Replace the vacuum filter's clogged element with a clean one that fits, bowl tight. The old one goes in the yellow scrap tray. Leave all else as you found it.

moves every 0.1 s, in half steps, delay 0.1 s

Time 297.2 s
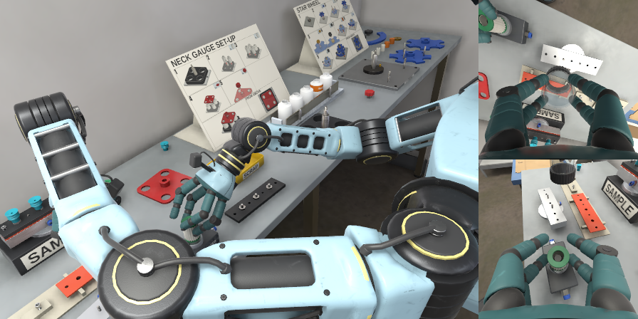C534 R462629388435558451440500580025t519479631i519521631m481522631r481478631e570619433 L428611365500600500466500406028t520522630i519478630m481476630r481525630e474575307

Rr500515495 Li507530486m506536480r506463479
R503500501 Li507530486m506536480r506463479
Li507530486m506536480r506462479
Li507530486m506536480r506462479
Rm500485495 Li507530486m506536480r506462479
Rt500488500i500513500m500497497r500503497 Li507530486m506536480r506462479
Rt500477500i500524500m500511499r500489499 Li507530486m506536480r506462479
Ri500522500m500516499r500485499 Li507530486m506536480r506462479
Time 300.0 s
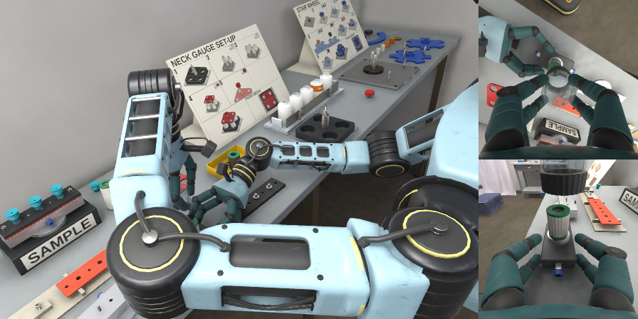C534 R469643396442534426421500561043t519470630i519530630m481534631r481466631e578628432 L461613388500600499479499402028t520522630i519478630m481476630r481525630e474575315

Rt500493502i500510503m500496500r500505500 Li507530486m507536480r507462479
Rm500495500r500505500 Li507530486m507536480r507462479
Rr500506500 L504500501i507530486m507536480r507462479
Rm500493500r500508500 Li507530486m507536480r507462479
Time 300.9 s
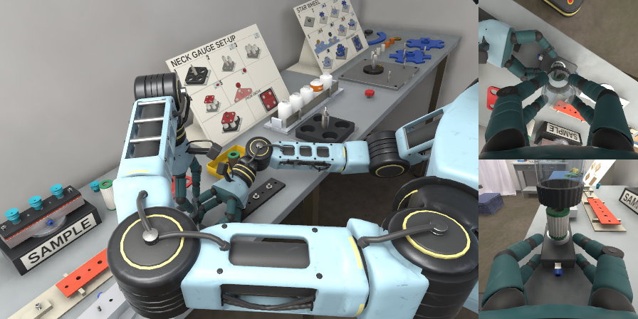C534 R469643397442534426421500561041t519471631i519529631m481534632r481466632e578628432 L463615389501600500480500402028t520522630i519479630m481476630r481525630e473575315

Rm500487498r500514498 L508522499i507530486m507536480r507462479
Rr500515498 L508542499t498481493i507531485m507537480r507462479
Rm500486498r500516497 L506560500503500501500i507531485m507537479r507462478
Rm500485497r500517497 L504562501i507531485m507537479r507461478
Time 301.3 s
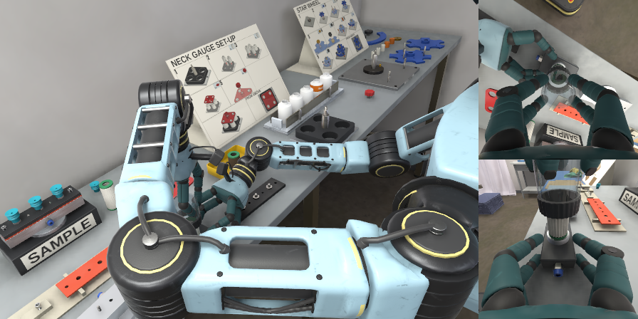C534 R469643397442534426421500561041t519471631i519529631m481533632r481466632e578628432 L464619389500600500480500402028t519522630i519479630m481476630r481525630e473576315

Rm500484497r500518497 L504554501i507531485m507537479r507462478
Rm500483497r500518496 L504542499i507531485m507537479r507462478
Rr500519496 L504532499i507531485m507537479r507462478
Rm500482496r500520496 L504522499i507531485m507537479r507462478
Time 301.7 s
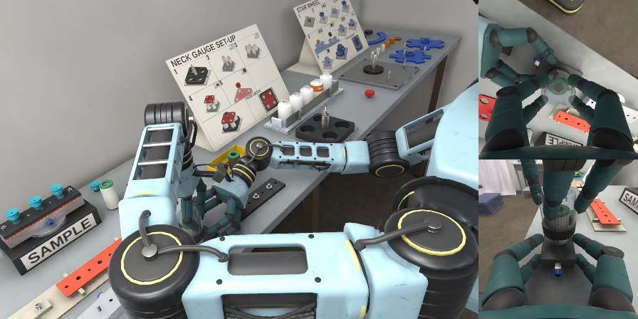C534 R469643397442534426421500561041t519471631i519529631m481533632r481466632e578628432 L464628389500600501480501402028t519522630i519478630m481476630r481525630e473580313

Rm500481496r500521495 Li507531485m507537479r507462478
Rm500480496 L503504501i507531485m507537479r507462478
Rm500480495r500522495 Li507531485m507537479r507461478
Rm500479495r500523494 Li507531485m507537479r507461478
Rm500478495r500524494 Li507531485m507537479r507461478
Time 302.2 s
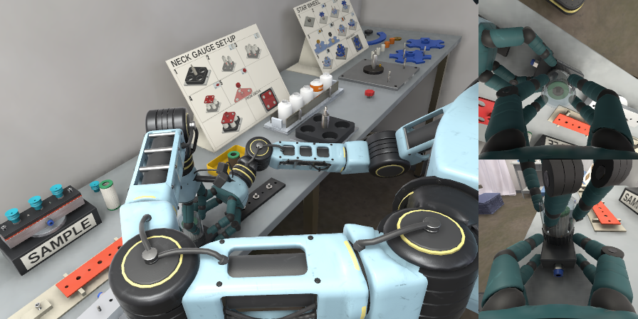C534 R469643397442534426421500561041t519471631i519529631m481533632r481467631e578628432 L464630389500600501480501402028t519522630i519479630m481476630r481525630e473581313

Li507531485m507537479r507461478
Rm500477494r500525494 L503500501500526500500i507531485m507537479r507461478
Rm500476494r500526493 L503500501500568500500i507531485m507537479r507461478
Rm500475493 L503500501501610502500i507531485m507537479r507461478
Rr500527493 L503500501501634502500i507531485m507537479r507461478
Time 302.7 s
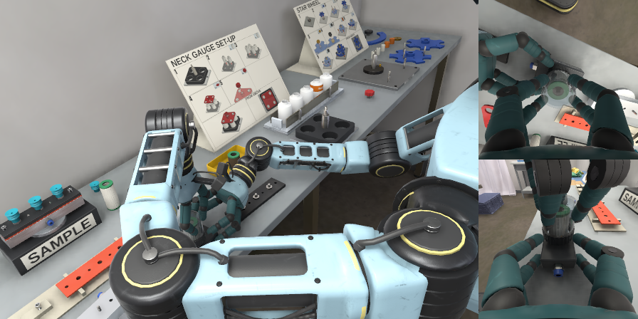C534 R469643397442534426421500562041t519471631i519529631m481533632r481467631e578628432 L464630389500600500461501408028t519522630i519479630m481476630r481525630e473581313

Rm500474493r500528492 L503500501501644502500i507531485m507537479r507461478
Rm500473493 L503500501500648500500i507531485m507537479r507461478
Rm500473492r500529491 L503500501500650500500i507531485m507537479r507461478e499496503
Rm500472492r500530491 L505500502500650500500i507531485m507537479r507461478
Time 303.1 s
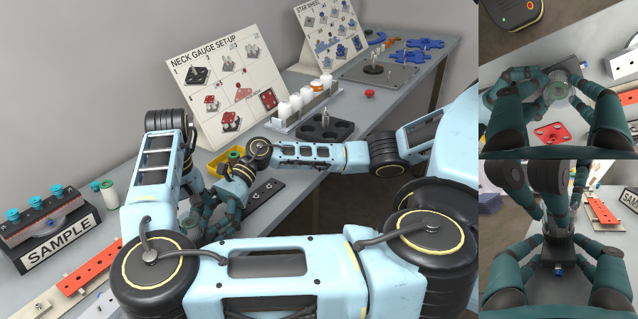C534 R469643397442534426421500562041t519471631i519529631m481533631r481467631e578628433 L463630389500600500407501463028t519522630i519479630m481476630r481525630e473581313

Rm500471492 L505500502501650502500i507531485m507537479r507461478
Rm500471491r500531490 L505500502502650499500i507531485m507537479r507461478
Rm500470491r500532490 L505500502502650499500i507531485m507537479r507461478
Rm500469491 L505500502502650499500i507531485m507537479r507461478
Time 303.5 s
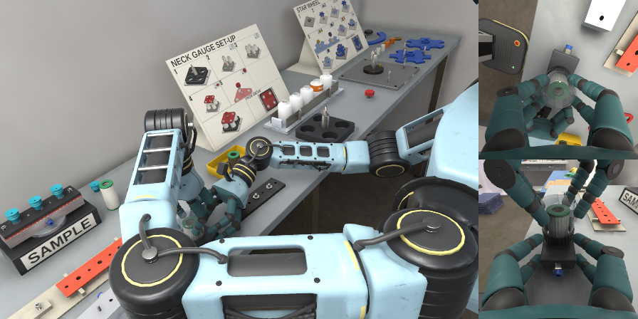C534 R469643397442534426421500562041t519471631i519529631m481533631r481467631e578628433 L463630389501600500410500543028t519522630i519479630m481476630r481525630e473581313

Rm500469490r500533489 L505500502500650500500i507531485m507537479r507461478
Rm500468490 L507500502500652500500i507531485m507537479r507461478
Rr500534489 L507500502500652500500i507531485m507537479r507461478
Rm500467489r500535488 L507500502500650500500i507531485m507537479r507462478e499496503
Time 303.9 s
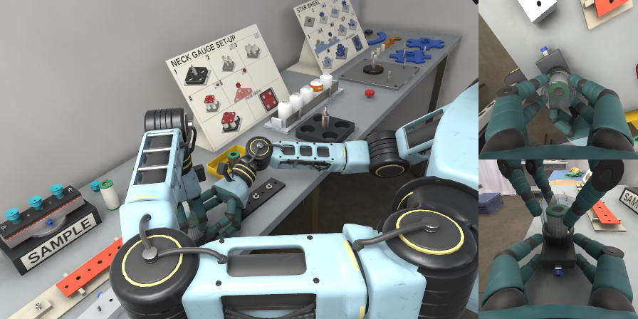C534 R469643397442534426421500561041t519471631i519529631m481533631r481467631e578628433 L463630389500600500471501596028t519522630i519478630m481476630r481525630e473581314

R501498497m500466489 L506500500500650500500i507531485m507537479r507462478
Rr500536488 L506500500499650498500i507531485m507537479r507462478
Rm500465488r500537487 L506500500499650498500i507531485m507537479r507462478
L506500500499650498500i507531485m507537479r507462478
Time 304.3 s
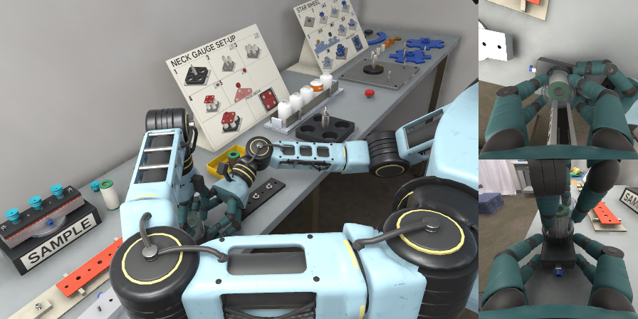C534 R469643397443534426421500561041t519471631i519529631m481533631r481467631e578628433 L463630389500600499550501586028t519522630i519478630m481476630r481525630e473581314

Rm500464487r500538486 L506500500499650498500i507531485m507537479r507462478
Rm500463487 L506500498500650500500i507532485m507537479r507462478
Rr500539486 L504500499500650500500i507532485m507537479r507462478
Rm500462486r500540485 L504500499500650500500i507532484m507537479r507462478
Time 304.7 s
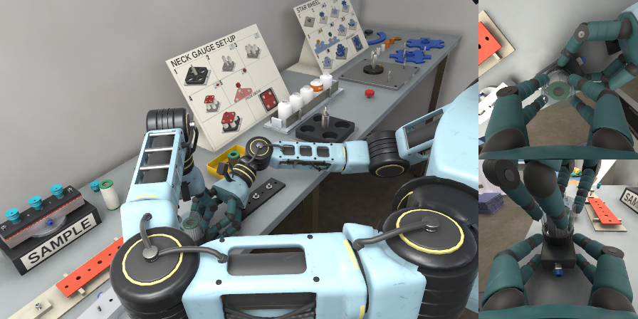C534 R469643396443534426421500561041t519471631i519529631m481533631r481467631e578628433 L464630389499600500598501521028t519522630i519478630m481476630r481525629e473581314

L504500499498650501500i507532484m507537479r507462478e499496503
Rm500461486r500541484 L504500499498650501500i507532484m507537479r507462478
Rm500461485 L502500499498650501500i507532484m507537479r507462478
Rm500460485 L502500499498648501500i507532484m507537479r507462478
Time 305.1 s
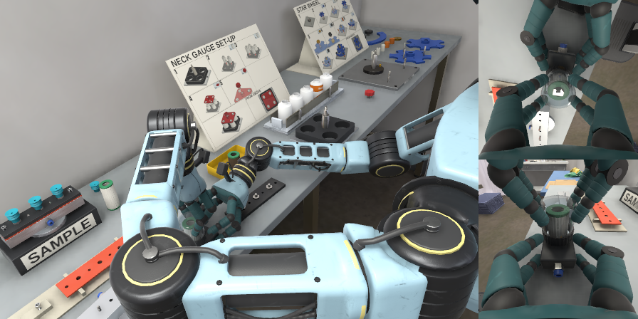C534 R469643396442534426421500561041t519471631i519529631m481533631r481467631e578628432 L464630389499600500581501442028t519522630i519478630m481476630r481525630e473581313

Rr500542484 L502500499498624501500t499490497i503517494m503521492r503479492
Rm500459484 L502500499500584500500t500499500i500499500m500499500r500499500
L502500499500544500500t500502500i500498500m500498500r500502500
Rm500458484 L503500501500520500500t500504500i500496500m500496500r500504500
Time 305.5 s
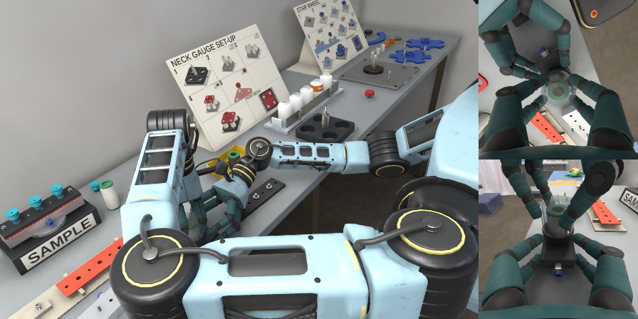C534 R469643396442534426421500561041t519471631i519529631m481533631r481467631e578628432 L464630389500600500531501405030t520523630i519477630m481474630r481526630e473581313

L503500501498484501500t499510500i500490500m500492500r500509500
L502500499498436501500t499513501i500488501m500490501r500510501
L502498499500394500500t499511501i500491501m500494501r500509501
L502498499500370500500t500504501i500496501r500502501e499496503
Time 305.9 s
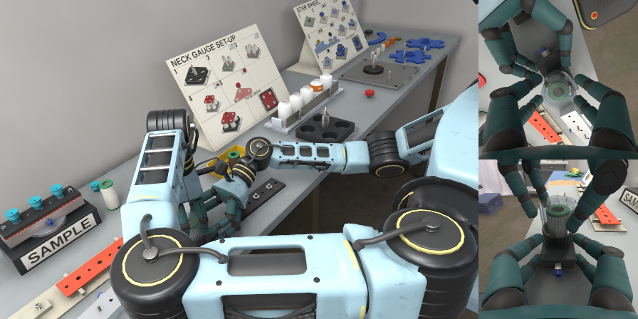C534 R469643396442534426421500561041t519471631i519529631m481532631r481467631e578628432 L464630389500600500544500410050t519533630i519468631m481466630r481535630e473581313

L502498499501360502500i500499500
L503498501501358502500t500498500
L504498501500356500500r500498500
L504498501500356500500r500499500
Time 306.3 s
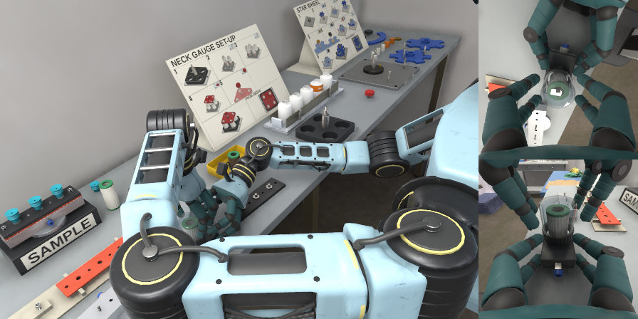C534 R469643396442534426421500561041t519471631i519529631m481532631r481467631e578628432 L464630389500600500594500466054t519535631i519465631m481465631r481535631e473581314

L504498499500356500500
L502498499500356500500
L502498499500356500500
L502498499500354500500e499496503
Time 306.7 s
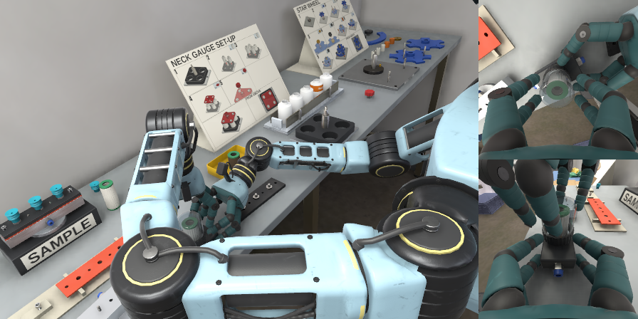C534 R469643396442534426421500561041t519471631i519529631m481532631r481467631e578628432 L464630389500600499590500544053t519534631i519465631m481465631r481535631e473581314

L503498501500354500500
L503498501498356501500
L504500501498356501500
L504500499498356501500
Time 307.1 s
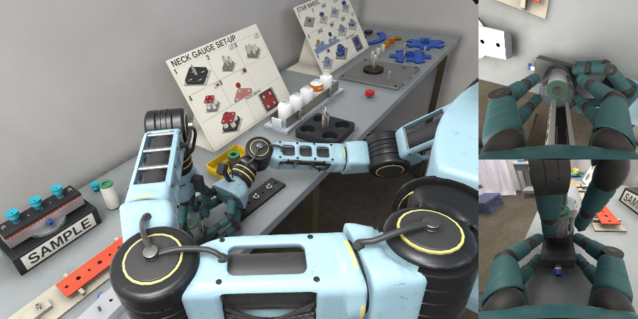C534 R469643396442534426421500561041t519471631i519529631m481532631r481467631e578628432 L464630389501600500530500595053t519534631i519465631m481465631r481535631e473581314

L504498499500356500500
L502498499501356502500
L503498501500356500500
L503498501500356500500e499496503
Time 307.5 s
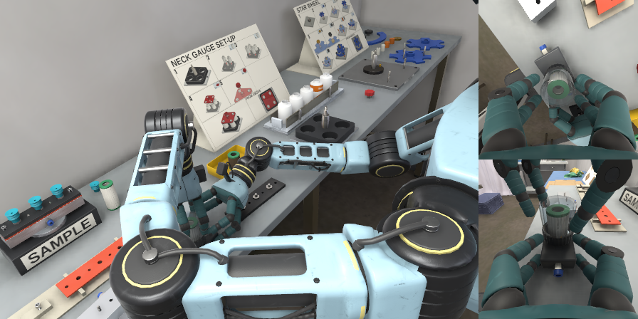C534 R469643396442534426421500561041t519471631i519529631m481532631r481467631e578628432 L464630389501600500452500588053t519534631i519465631m481465631r481535631e473582313

L502498499500354500500
L504498499500354500500
L504498499500378500500t500488500i500512500m500512500r500488500
L504500501500420500500
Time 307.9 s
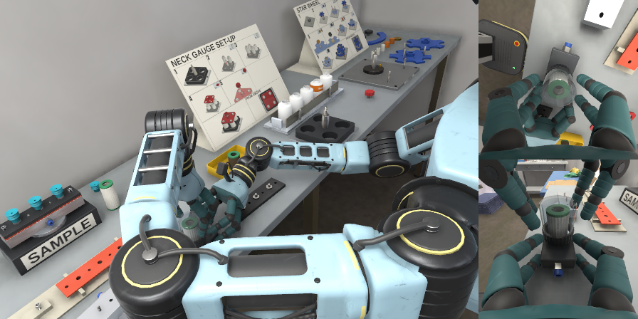C534 R469643396442534426421500561041t519471631i519529631m481533631r481467631e578628432 L464630389500600501404500527053t519534631i519465631m481465631r481535631e473581313

Lt500489500i500512500m500512500r500488500
L503500501500484500500t500495498i500509498m500509498r500491498
Lt500483494i500526490m500524491r500475491
Lt500472487i500540478m500538480r500461479
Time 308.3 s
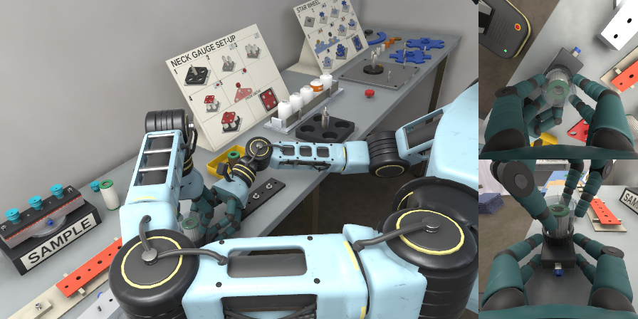C534 R469643396442534426421500561041t519471631i519529631m481532632r481467631e578628432 L464630389500600501400500501037t519527631i519474631m481476631r481525631e473581313

Lt500477491i500533484m500531486r500468485
Li500532485m500529487r500470486
L504496499t499476490i500536481m500532483r500467483
L504496499500524500500t499473488i500540478m500536480r500463479
L504498499500566500500t499479492i500533484m500529486r500470486
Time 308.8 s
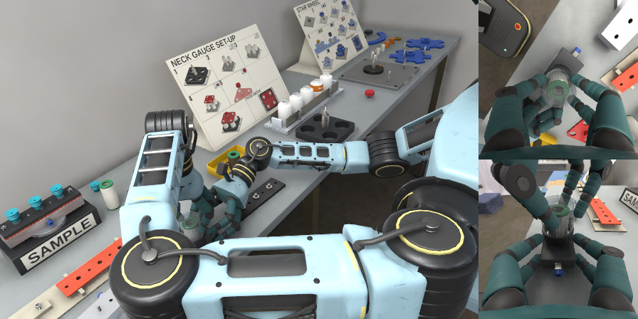C534 R469642396442534426421500561041t519471631i519529631m481532632r481467632e578628432 L463630389500600501400500502033t519525630i519476631m481478630r481523630e473581313

L504498501500606500500t499482494i500528488m500524490r500475489
L504498501500630500500t499481493i500531486m500526488r500473488
L504498501500640500500t499477491i500535482m500531484r500468484
L503498501501642502500t499474489i500540478m500536481r500464480e499496504
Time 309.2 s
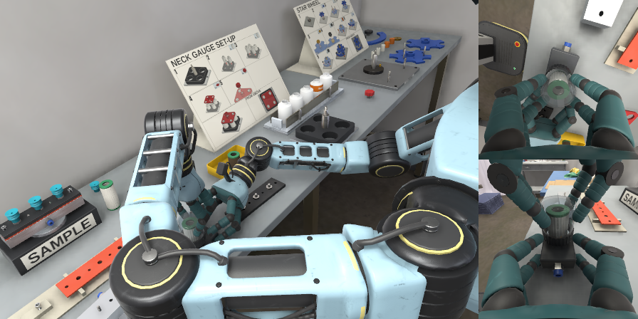C534 R469643396442534426421500561041t519471631i519529631m481532632r481467632e578628432 L464630389501600501411501546034t519525630i519475631m481478630r481523630e473582313

L503498501501644502500t499472488i500542476m500538479r500462478
L503498501501644502500
Rr500542483 L502498499500644500500i500541476
L504498499500644500500m500537479r500463479
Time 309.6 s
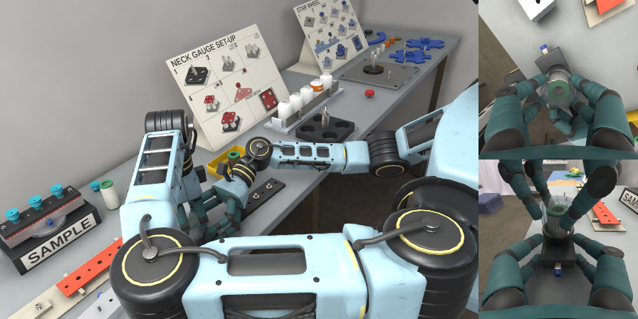C534 R469643397442534426421500562041t519471631i519529631m481532632r481467632e578628432 L464631389501600500471501596033t519525630i519475631m481478630r481522630e473581314

L504498501500644500500
L504498501502644499500
L503498501502644499500
L503498501502644499500e499496503
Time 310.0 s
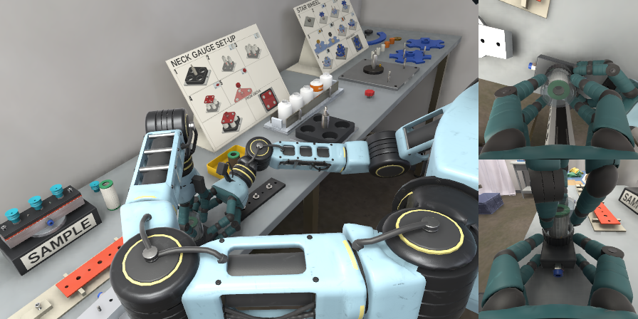C534 R469643397442534426421500562041t519471631i519529631m481532632r481467632e578628433 L464631389501600499548501588033t519524630i519475631m481478630r481522630e473582314

L503498503502646499500
L505498502502646499500
L505498502500644500500
L505498502500644500500
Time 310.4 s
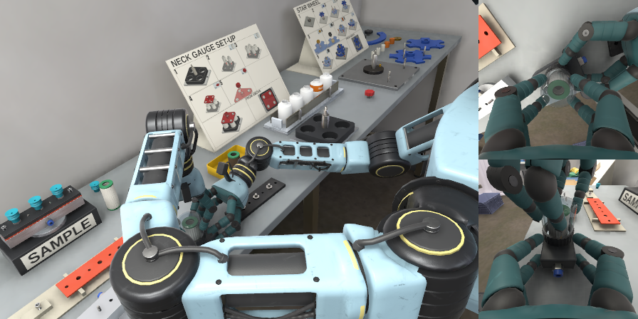C534 R469643397442534426421500562041t519471631i519529631m481532632r481467632e578628433 L463631389500600499597500526033t519524630i519476630m481478630r481522630e473581314

L505498502500644500500
L504500501501644497500
L504500501501644497500
L504500501499644498500e499496503
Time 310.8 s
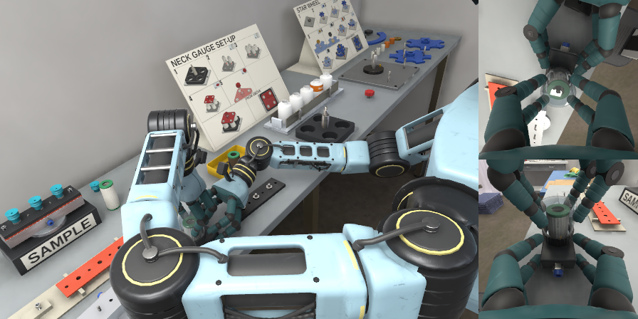C534 R469642397442534426421500562041t519471631i519529631m481532632r481467632e578628433 L463631389499600499586501449033t519524630i519476630m481478630r481522630e473581313

L505498502500622500500t499486495i500523491m500520492r500480492
L507498502500582500500t500499500i500499500m500499500r500499500
L506498500499544498500t500502500i500498500m500498500r500502500
L506500500499520498500t500504500i500496500m500496500r500504500
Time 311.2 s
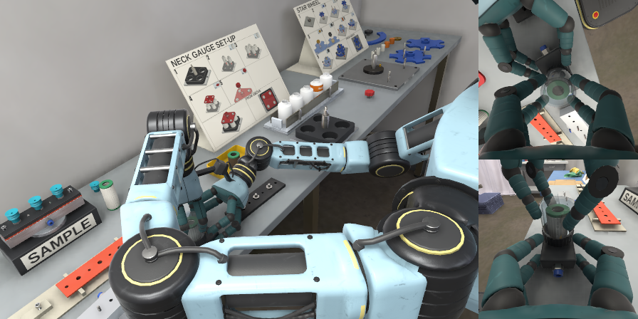C534 R469642397442534426421500561041t519471631i519529631m481532632r481467632e578628433 L463631389499600500534501406035t519525630i519475631m481477630r481523630e473581313

L504500501500484500500t500508500i500493500m500491500r500509500
L504500501500436500500t499510500i500492500m500490500r500511500
L504498501500394500500t499505501i500494500r500511500
L502498499500370500500m500496501r500505501
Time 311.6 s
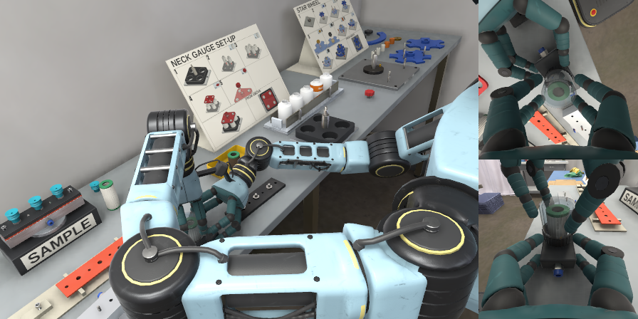C534 R469643396442534426421500561041t519471631i519529631m481532632r481467632e578628432 L464631389499600500537500407049t519533630i519468631m481469630r481531630e473581313

L502498499500360500500r500501501
L502500499500356500500
L502500499500356500500r500498500
L502498499500356500500r500499500e499496503
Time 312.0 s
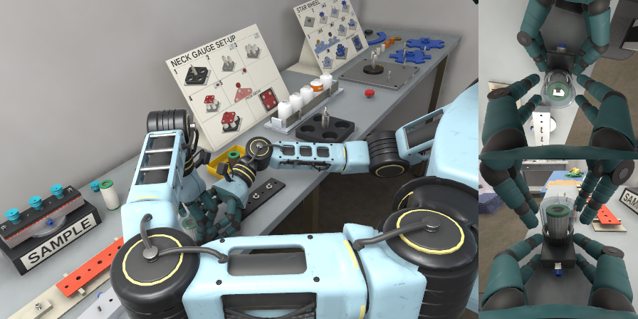C534 R469643396442534426421500561041t519471631i519529631m481532632r481467632e578628432 L464631389500600499590500457053t518534631i519465631m481465631r481536631e473582314

L502498499500356500500
L502498499501356502500
L504498499500356500500
L504498499500356500500
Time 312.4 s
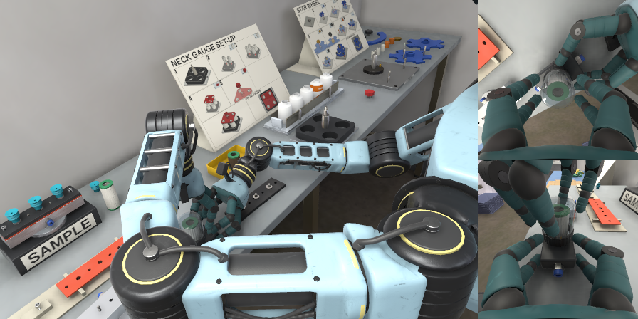C534 R469643396442534426421500561041t519471631i519529631m481532632r481467632e578628432 L464631389500600499594500535053t518534631i519465631m481465631r481535631e473581314

L504498499500354500500
L503500501498354501500
L503500501498356501500
L503498501500356500500e499494503
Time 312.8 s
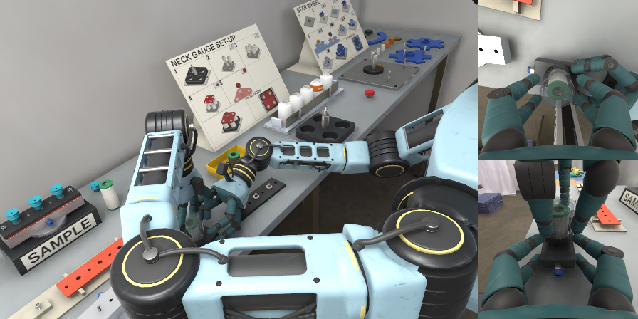C534 R469643396442534426421500561041t519471631i519529631m481532632r481467632e578628432 L464631389501600500539500592053t518534631i519465631m481465631r481535631e473582313

L502498499500356500500
L504498499500356500500
L504498499500356500500
L504498499500356500500
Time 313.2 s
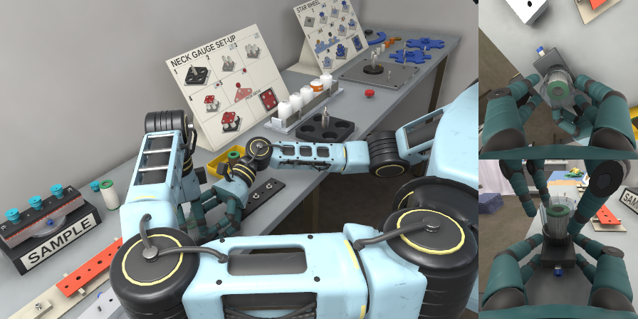C534 R469643396442534426421500561041t519471631i519529631m481532632r481467632e578628432 L464631389501600500461500592053t518534631i519465631m481465631r481535631e473581313

L502498499498356501500
L503500501498354501500
L503500501500378500500t500488500i500512500m500512500r500488500
L503498501500420500500
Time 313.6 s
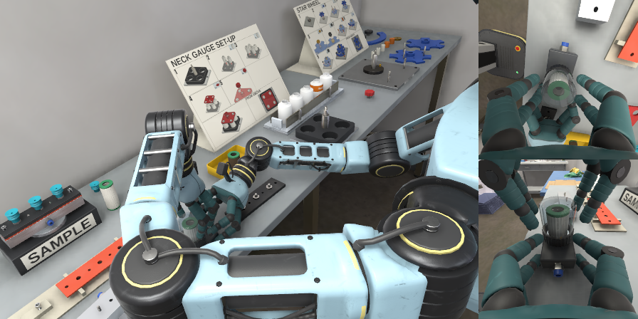C534 R469643396442534426421500561041t519471631i519529631m481532632r481467632e578628432 L464631389501600500407500536053t518534631i519465631m481465631r481535631e473581313

L502498499500458500500t500489500i500512500m500512500r500488500
L504498499500484500500t500495498i500509498m500509497r500491497
Lt500483494i500525491m500524491r500477491
Lt500479492i500531487m500529487r500472487
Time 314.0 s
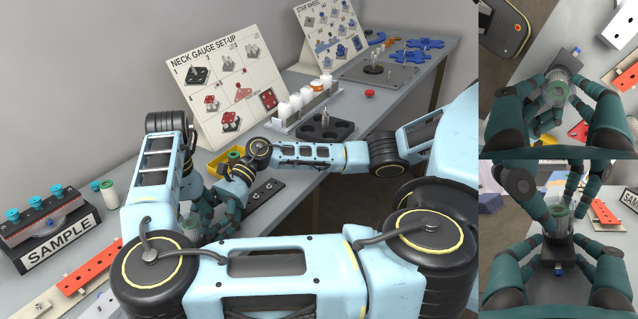C534 R469643396442534426421500561041t519471631i519529631m481532632r481467632e578628432 L463631389500600501400500501038t518527631i519473631m481475631r481525631e473582313

Lt500478492i500532486m500529487r500470487
Lt500475490i500536482m500533483r500467483
Lt500473488i500540478m500536480r500463480
L503496501500524500500t500472487i500541476m500538478r500462478
L503496501500566500500r500462479
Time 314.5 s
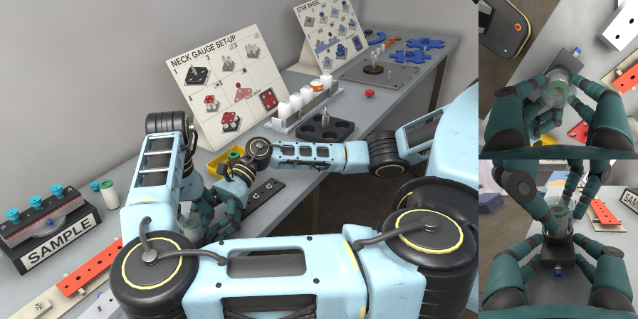C534 R469642396442534426421500561041t519471631i519529631m481532632r481467632e578628432 L464631389500600501400500501034t519525630i519475630m481478630r481522630e473582313

L504496501500606500500
L504496499500630500500i500542476
L504496499501640502500e499492503
L504496499501642502500
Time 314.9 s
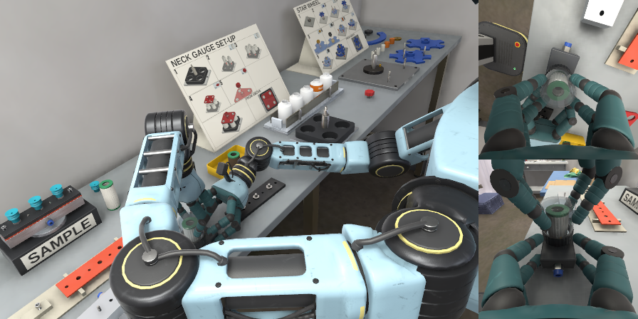C534 R469642396442534426421500561041t519471631i519529631m481532632r481467632e578628432 L464631389501600500411501546033t520524630i519475630m481478630r481522630e473582313

L502496499501644502500
L503496501500644500500
L503496501500644500500
L503496501500644500500
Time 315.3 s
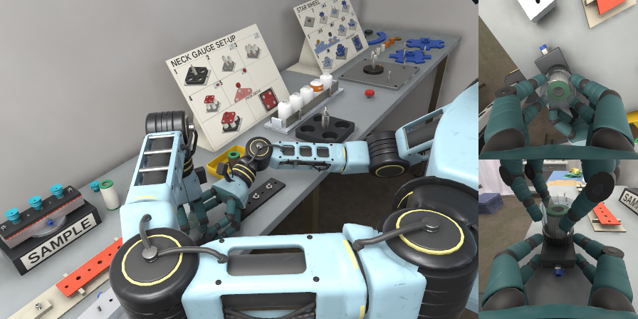C534 R469642396442534426421500562041t519471631i519529631m481532632r481467632e578628432 L464631389501600499471501596033t520524630i519475630m481478630r481522630e473581313

L504496501502644499500
L504496501502644499500
L504498501502644499500
L503498501502644499500
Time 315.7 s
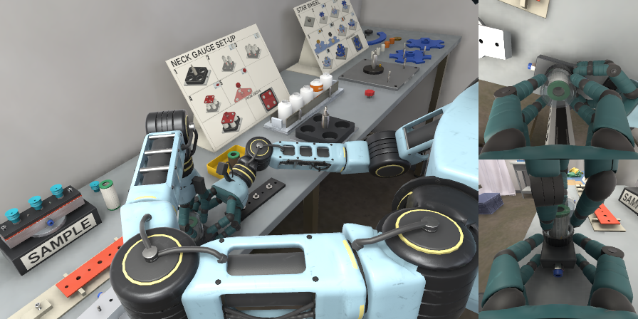C534 R469643397442534426421500562041t519471631i519529631m481532632r481467632e578628433 L464631389501600499548501588033t520524629i519475630m481478630r481522630e473582314

L503498501502644499500
L503498501502644499500e499494503
L504498501500644500500
L505498502500646500500
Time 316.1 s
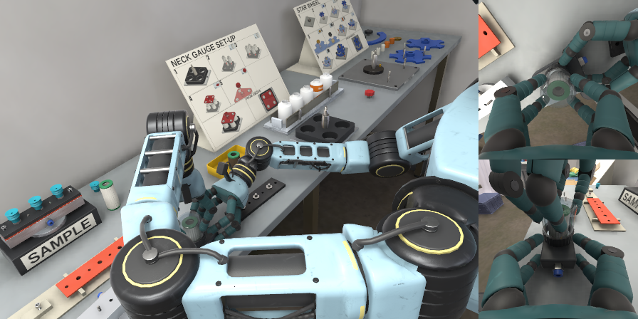C534 R469643397442534426421500562041t519471631i519529631m481532632r481467632e578628433 L463631389500600499596500527033t520524629i519475630m481478630r481522630e473582314

L505498502500646500500
L505498502499644498500
L504498501499644498500
L504498501499644498500
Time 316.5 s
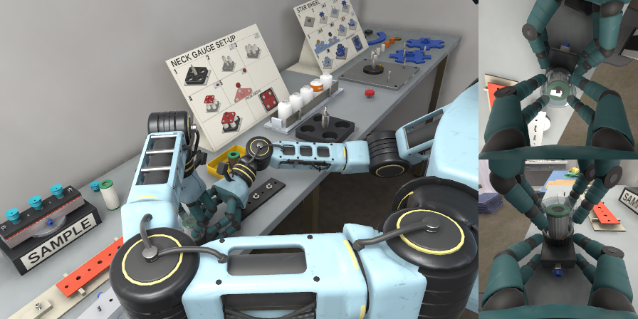C534 R469643397442534426421500562041t519471631i519529631m481532632r481467632e578628433 L463631389499600500580501441033t520524629i519475630m481478630r481522630e473581313

L506498500499622498500t499486496i501523491m501521492r501479492
L506498500499582498500t500499500i500501500m500499500r500501500
L506498500499544498500t500502500i500498500m500498500r500502500
Lt500504500i500496500m500496500r500504500
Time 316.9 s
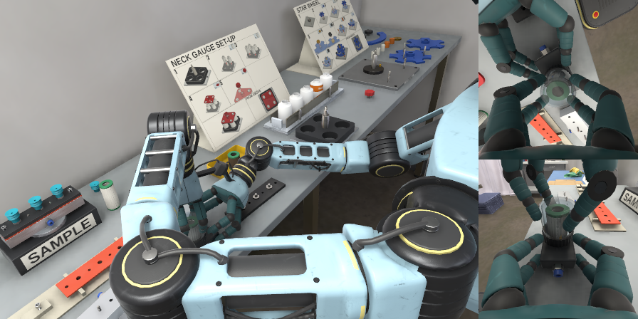C534 R469642397442534426421500561041t519471631i519529631m481532632r481467632e578628433 L463631389499600500534500406035t519525630i519474630m481477630r481523630e473582313

L504500501500484500500t500508500i500493500m500491500r500509500
L504500501500434500500t499509500i500493500m500490500r500511500
L504500501500392500500t499505501r500511501
L504498501500366500500m500496501r500505501e499496504
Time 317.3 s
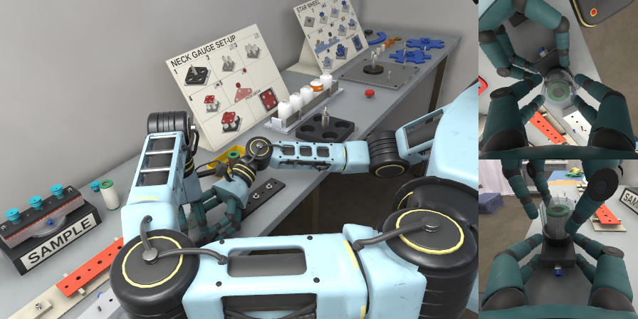C534 R469643397442534426421500561041t519471631i519529631m481532632r481467632e578628433 L464631389499600500538500407049t519533630i519468631m481469630r481531630e473582313

L502498499500358500500r500501501
L502498499500354500500
L502500499500354500500
L502500499500352500500r500499500
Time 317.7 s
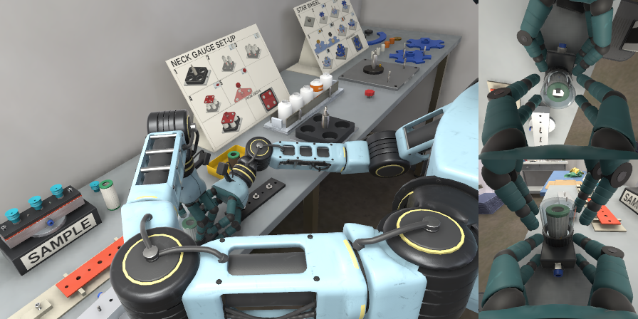C534 R469643396442534426421500561041t519471631i519529631m481532632r481467632e578628432 L464631389500600499591500459053t519534631i519465631m481465631r481535631e473581314

L502498499501352502500
L502498499501352502500
L504498499500352500500e499494503
L504498499500352500500
